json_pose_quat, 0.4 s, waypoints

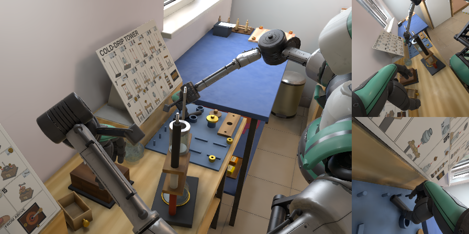R 588 -380 831, -12 -37 -92, 82 -57 12, 19, tips 15 23 125, 15 71 125, 7 44 74, -9 40 67, -21 39 60. L 490 298 1100, 0 0 -100, -21 98 0, 66, tips 15 -6 124, 24 -86 125, 6 -87 126, -10 -40 66, -21 -39 60. Base. Camera 186 704 1565, 31 -78 -55, -92 -40 4
{"right": {"position": [0.588, -0.380, 0.831], "rotation": [0.141, 0.873, 0.444, -0.142], "gripper": 0.019, "thumb": [0.015, 0.023, 0.125], "index": [0.015, 0.071, 0.125], "middle": [0.007, 0.044, 0.074], "ring": [-0.009, 0.040, 0.067], "little": [-0.021, 0.039, 0.060]}, "left": {"position": [0.490, 0.298, 1.100], "rotation": [0.001, 0.106, -0.994, -0.001], "gripper": 0.066, "thumb": [0.015, -0.006, 0.124], "index": [0.024, -0.086, 0.125], "middle": [0.006, -0.087, 0.126], "ring": [-0.010, -0.040, 0.066], "little": [-0.021, -0.039, 0.060]}, "base": [0.000, 0.000, 0.000]}

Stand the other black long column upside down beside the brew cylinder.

{"right": {"position": [0.586, -0.379, 0.806], "gripper": 0.020, "index": [0.015, 0.071, 0.126]}, "left": {"index": [0.024, -0.087, 0.125]}}
